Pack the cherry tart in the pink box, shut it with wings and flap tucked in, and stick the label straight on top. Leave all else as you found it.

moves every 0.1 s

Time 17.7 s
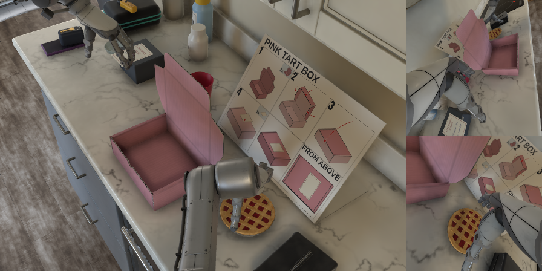C545 R527730419498600497544504590104t506465619i525636618m507635619r489637615e490681313 L435694513500600500404500528104t509510633i525388635m506387635r489387631e330674511

R501508500t500495496m500508493r500507493
R500502500500501500500
hold
hold
hold
R499507499t500501500i500496504m500496504r500496504
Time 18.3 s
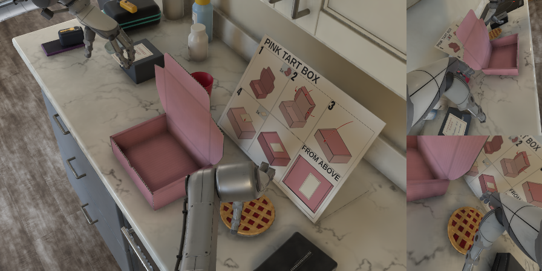C545 R527732420498600497545504589104t506461615i525642612m507643612r489643608e490683314 L435694513500600500404500528104t509510633i525388635m506387635r489387631e330674511

R499515498t500503501i500494505m500495505r500495505
R498519497500499500500t500503502i500494505m500495505r500495505
R498517495t501506504i500495505m500495505r500495505
R497512495t500505505i500496504m500495504r500495505
R496507494t500504505i500495504m500494504r500495505
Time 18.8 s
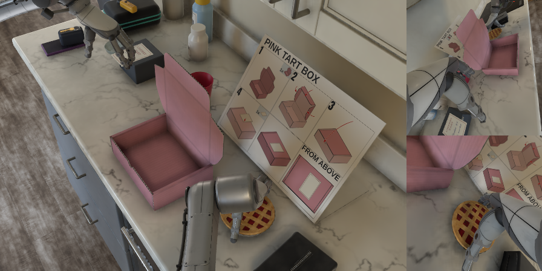C545 R527740418498600497544504590104t506468620i525634620m507635620r489635616e489687312 L435694513500600500404500528104t509510633i525388635m506387635r489387631e330674511

Rt500503505i500496503m500499501r500494505
R498500496t500505504i500499500m500501499r500494505
Rt501505502i500501499r500494504
R498500497t500502500r500494504
Rr500499500
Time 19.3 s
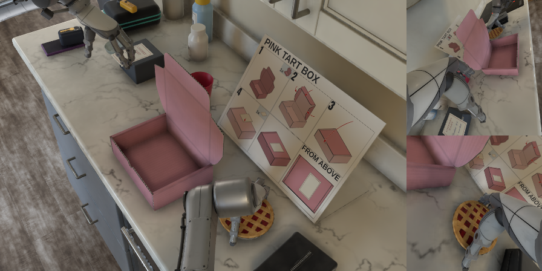C545 R526741417498600497544504590104t507474625i525633621m507634620r489627623e489687311 L435694513500600500404500528104t509510633i525388635m506387635r489387631e330674511

R498499497
R498499497
R498499497
R498499498
R498499498t499501501i500498501m500499500
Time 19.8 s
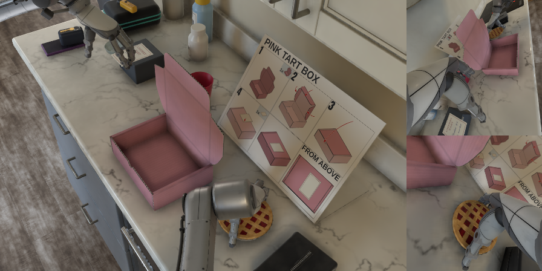C545 R525741416498600497544504590104t507475626i525633621m507634620r489628622e489687309 L435694513500600500404500528104t509510633i525388635m506387635r489387631e330674511

R498499497t498509504i500493503m500496501
Rt498520508i499487506m500493503r500498501e500497500
R498499497t498523508i499487506m500493503r500497501
Rt497521507i499487506r500496501
R499500498t497520506i499486506r500496502
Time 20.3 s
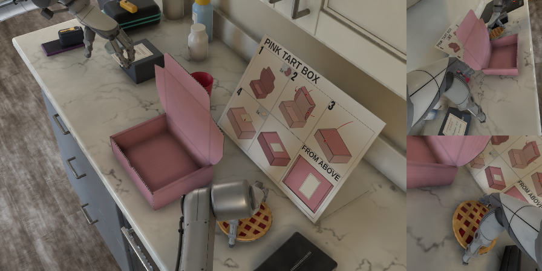C545 R525741415498600496544504590104t508481629i525629623m506629622r489627622e489686309 L435694513500600500404500528104t509510633i525388635m506387635r489387631e330674511

Rt499529505i499476511m500486508
R499500498t499532504
Rt499532503i499476510r500495502
Rt499531504
Rt499528503i498475509r501494502
Rt498528503
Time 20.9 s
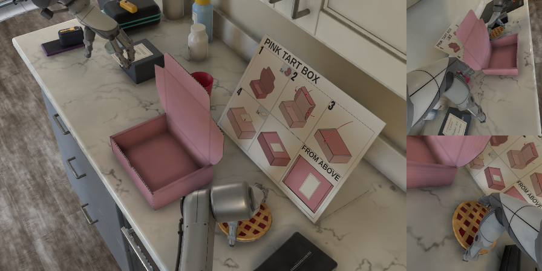C545 R525740415499600498544503590104t508485630i526630625m507628627r489626623e489686308 L435694513500600500404500528104t509510633i525388635m506387635r489387631e330674511

Rt498528503
Rt498528503i497474509r501493503
R499500499t498528503
R499498499t498528503
R499492499t498528503m500488503r501492503
R499484499t498528503
R498473500t498528503m500489503
R497464501t498528503r501491503
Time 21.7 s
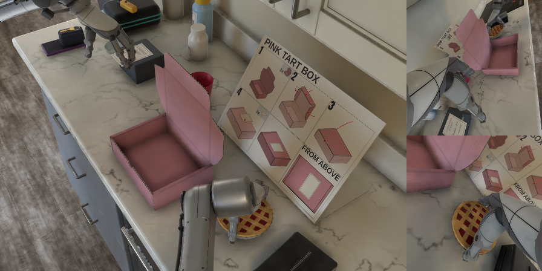C545 R525735415498600497544504590104t508485630i526629625m507628627r489626624e489683308 L435694513500600500404500528104t509510633i525388635m506387635r489387631e330674511

R492460502500497500500t497528503
R485463502500494500500t497528503r502491503
R474472502500490500500t497529503
R465481501500487500500t497529503
R458489499500484500500t497529503m500490502
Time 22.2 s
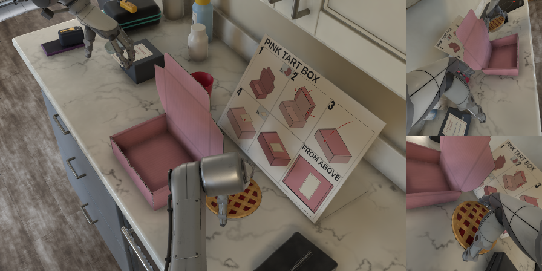C545 R515720416499600497531503595104t508485630i526629625m507628627r489626624e489676307 L435694513500600500404500528104t509510633i525388635m506387635r489387631e330674511

R454494498500482500500t497529503
R454498504500481500500t497529503r502490504e501498503
R457499513500482501500t497529503e503500513
R462499526500483501500t497529503e505503529
R466501536500484501500t497529503r502489504
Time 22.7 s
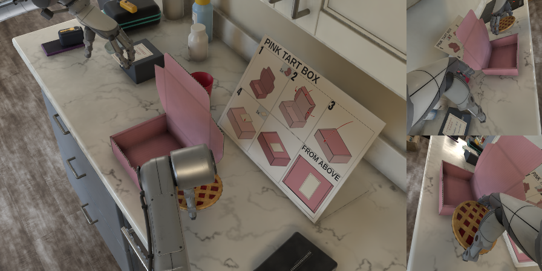C545 R495719419500600497503503600104t508485630i526629625m507628627r489626624e490675310 L435694513500600500404500528104t509510633i525388635m506387635r489387631e330674511

R470500543500485501500t497529503m501491502
R472500547500486500500t496529503
R473500549500486500500t496529503
R473500549501487500500t496529503i496475509r502488504
R475500544501488500500t496529503
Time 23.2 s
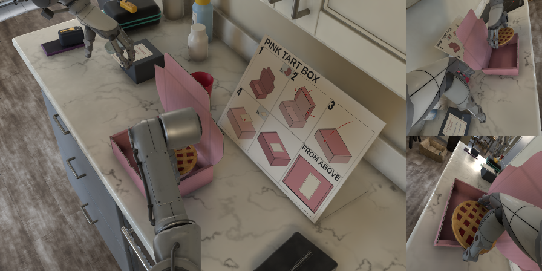C545 R479720446500600496474504596104t508485630i526629625m507628627r489626624e490679336 L435694514500600500404500528104t509510633i525388635m506387635r489387631e330674511

R479500536501490499500t496530503m500492502e492501543
R485499526501493499500t496530504e493500530
R491499516501495500500t496530504e494502521
R496499507t496530503e497502511
Rt496531503m500493501
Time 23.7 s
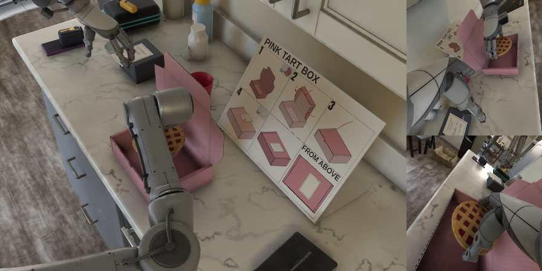C545 R472720459501600496462504592104t508484630i526629626m507627627r489625624e487678351 L435693514500600500404500528104t509510633i525388635m506387635r489387631e330674511

Rt496531504
Rt496531503r502488504
R499498498t496531503
Rt496531503i496476508
Rt496531503
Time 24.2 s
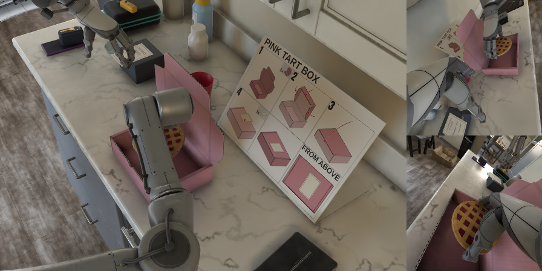C545 R472721459501600496462504593104t508485630i526629626m507628627r489625624e487679351 L435694514500600500404500528104t509510633i525388635m506387635r489387631e330675511

R500498498t496531503m501493501
Rt496531503r502487504
Rt496531503
R499498498t496531503
Rt496531503
R499501498t496531503r503487505
R499507498t496531503
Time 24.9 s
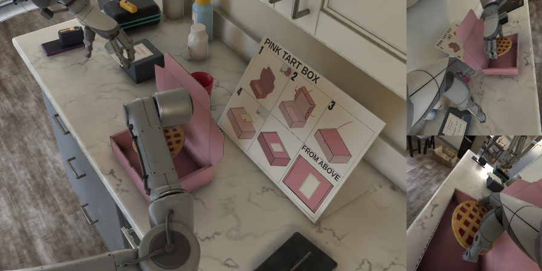C545 R472721458501600496463504593104t508485630i526629626m507628626r489626624e487679350 L435694514500600500404500528104t509510633i525388635m506387635r489387631e330675511

R500515499t496531503r503486505
R500524499t496532503r502485505
R500529499t496532503
R500529498t496532503
R499524498t496532503r503484505
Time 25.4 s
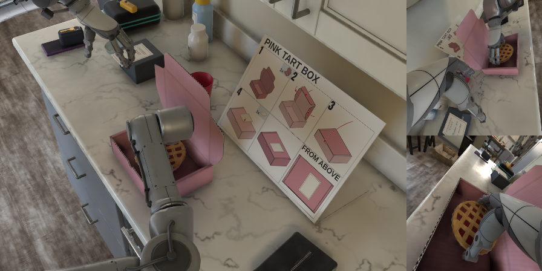C545 R473733459501600496463504593104t508485630i526629626m507628626r489625625e487686350 L435694514500600500404500528104t509510633i525388635m506387635r489387631e330675511

R499517498501500499500t496532503
R499511499t496532503
R500506499t496532503
R499503499t496532503i496477508m500493501
Rt496533503
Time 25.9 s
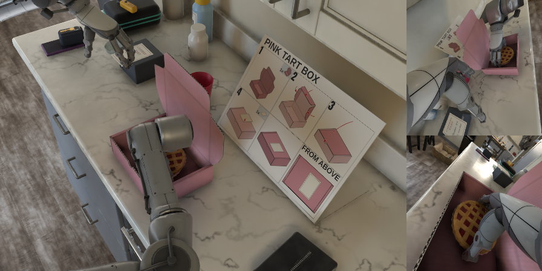C545 R472739459502600497463503593104t508485630i526629625m507628626r489625625e486690350 L435694514500600500404500528104t509510633i525388635m506387635r489387631e330675511

Rt496533503
Rt496533503
Rt496533503
R499498499500500500500t495533503
Rt495533503
Rt495533503
Rt495533503
Rt495533503
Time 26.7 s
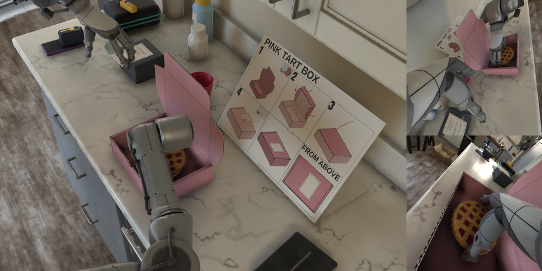C545 R472739459501600498463502593104t508485630i526629625m507628626r489625625e486690349 L435694514500600500404500528104t509510633i525388635m506387635r489387631e330675511

Rt495533503
Rt495534503
Rt495534503
R500499498t496524503i497484506m500495501r502491503
Rt499507501i499495502m500499500r501497501
Rt500499500i499500500m500500499r500501500
R499499499t500499499i500499500m500500499
Rt500499499i500499500m500500499r500499500
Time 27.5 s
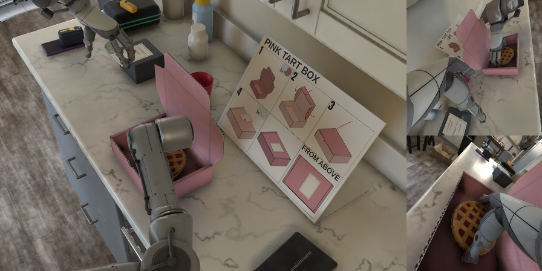C545 R472740459501600498463503593104t508482628i526631624m507629625r489627624e486690349 L435694514500600500404500528104t509510633i525388635m506387635r489387631e330675511

Ri500501499m500501499r500500499
Rt500498499i500504497m500504497r500503497
Rt499489496i499505495m500507494r500503496
Rt498485490i499505494m500509492r500507493
Rt499487491i499505495m500508493r500507493
Ri500502498m500504496r500507495
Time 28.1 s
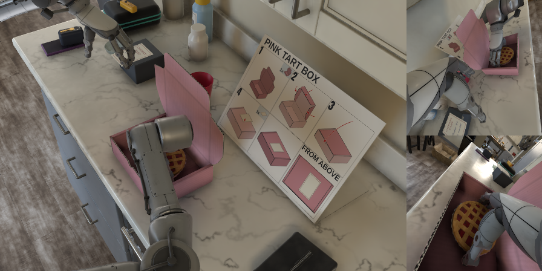C545 R472740459501600498463503593104t508480627i525637617m507639616r489634616e486690349 L435694514500600500404500528104t509510633i525388635m506387635r489387631e330675511

Rt498485492i500499500m499500499
Rm499498502r500501499
Rt500499498m500498503
Rt500500498m500498502
Rt500500499m500498501
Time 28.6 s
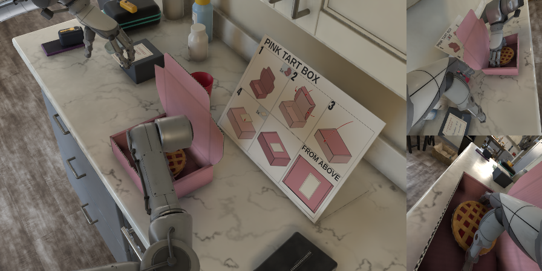C545 R472740459501600498463503593104t506465617i525636617m506638618r489637614e486690349 L435694514500600500404500528104t509510633i525388635m506387635r489387631e330675511

hold
hold
R500495499t500502502i500499502m500498502r500498502 Lt500498501i500502501m500502500r500502500
R500489499499500500500t500504506i500495505m500495505r500495505 Lt501495501i500505501m500506500r500506500
R500479499t501509508i500492507m500492507r500492507 Lt501492500i500508500m500509500r500509500
R500472498t501511506i500490508m500490508r500490508 Lt502491500i500508499m500510500r500510500
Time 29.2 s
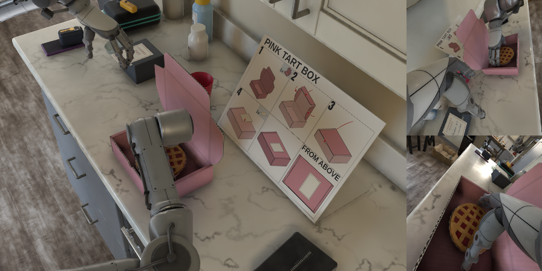C545 R473734459501600497463504593104t507472625i525630624m506630624r489631620e487688350 L435694514500600500404500528090t510502634i525397637m506395635r489395631e330675511

R502466496500498499500t502512505i500490508m500489508r500489508 L502498497501503499500t502490500m500510500r500510500
R505464493500496499500i500489507m500489507r500489507 L505497495501506499500t501496500m500505500r500505500
R509463488501494498500i500489506m500489506r500489506 L509496493502511498500t501496500i500504500m500504500r500504500
R513464483502492498500i500489506m500489505r500489505 L512495491503515497500t500496500m500501500
R515464481503490498500t500503501i500489504m500489503r500490503 L515495490504518497500t500489500i500507501m500503500r500501500
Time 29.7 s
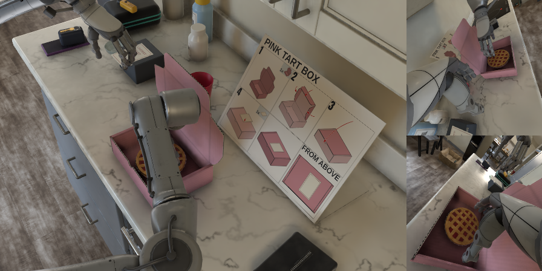C545 R477716454505600499454503589104t508483629i525613634m506612635r489612631e488679347 L439692511504600503410502544074t511493634i525403635m506403635r489403631e335675511

R516464480503489497500t501505503i500489502m500490501r500490501 L515495489504519497500t500498500i500502500m500501500
R516464480502489497500t501507503i500491500m500490500r500490500e502481491 L516494489504519497500t500503500i500499500e518501497
R516464480502489497500t501509503i500492500m500490500r500490500e501487497 L515494490504519497500e527498494
R517465482502489497500t501510502i500496500m500495500r500495500e500485494 L515494490504519497500i500499500
R517469484502488497500t501509501i500495500m500496500r500496500e499485496 L516495490504520497500
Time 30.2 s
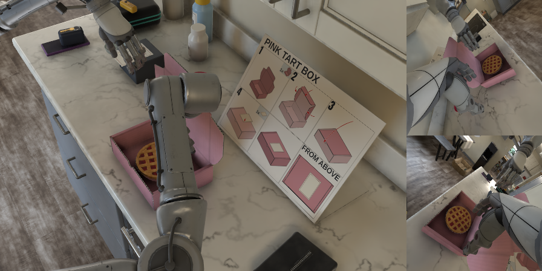C545 R485700445510599505438502579089t509494634i525600636m506598635r489599631e489671341 L447690507511599507429503570073t511494634i525404636m506404635r489403631e347674508

R518471487503488497500t502509500e499485501 L516494490504519496500
R518476489503487497500t500501500i500501500m500499500 L515495490504519496500
R519476490503487496500t500508501i500495500m500497500 L515494490504519496500
R518477491503486496500t500502500i500499500m500499500 L515495490504519497500
R517479492503486496500t501503500 L515494490504519497500
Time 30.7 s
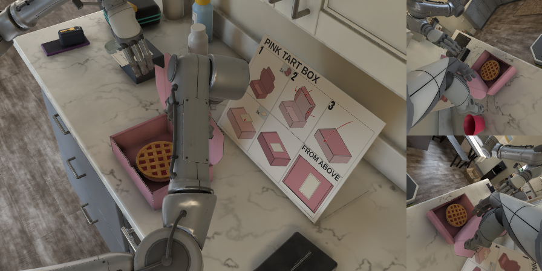C545 R496685440514598515420502560075t511504634i525595635m506595635r489597631e489664341 L457688502521597508461501592073t511494634i525404636m506404635r489403631e361672503

R517482494503486496500t500499499i500501500 L515494490504519497500
R515490497503487496500t500508500i500495500m500498500 L515494491504519497500
R512498501503487495500t500501500i500501500m500501500 L514495491504519496500
R509504505503487495500i500502500m500501500 L514495491504518496500
R507507506502488496500 L513495491504517497500
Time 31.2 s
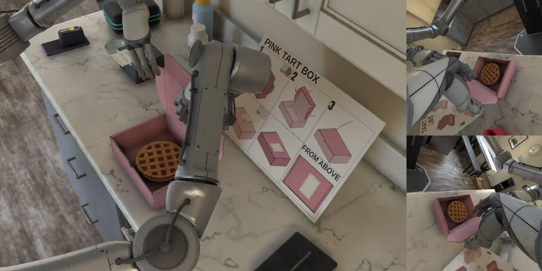C545 R503683441516596525408505539074t511506634i525596636m506596635r489597631e487663347 L465685498530595506494496600073t511494634i525404636m506404635r489403631e375666495

R505506505502491497500t500499500 L509496493503513498500
R503504503501494498500 L505497495502508499500
L501498497502504499500
hold
hold
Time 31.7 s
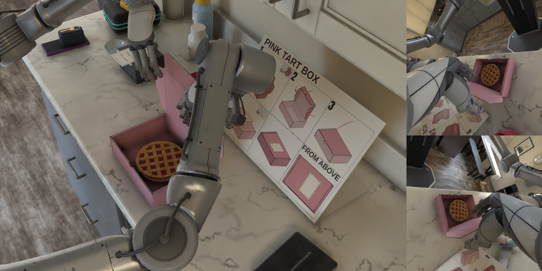C545 R505685442516595527405507532074t511506634i525596636m506596635r489597631e486663351 L468685496532595505506493600073t511494634i525404636m506404635r489403631e381663490

hold
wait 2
R499500500
L497498498
R498499500
hold
